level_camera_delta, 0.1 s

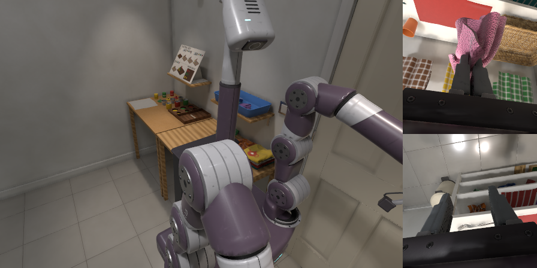R 101 636 82, 0 100 0, 82 0 57, 58. L 514 438 243, 31 83 -46, 83 0 56, 8. Base. Camera 951, 1 50 86, 100 -2 0

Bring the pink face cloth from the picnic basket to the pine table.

R496498504499500500500 L496497505499500499496 B469491531
